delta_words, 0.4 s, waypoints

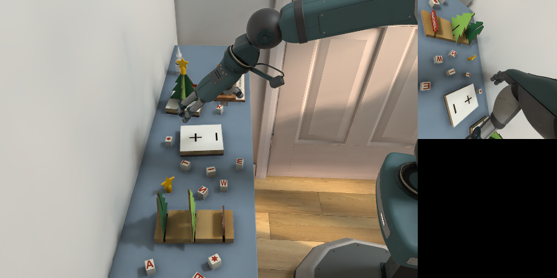R 2 509 672, -4 90 43, -91 15 -40, 96, tips 15 -26 115, 21 120 116, 4 120 117. Base. Camera 660, -1 67 74, 100 1 0

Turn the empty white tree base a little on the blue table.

R left 26 down 81 away 59 tipnear 10 cw 21 tipleft 6t500500500i500500501m500500500 B500500500
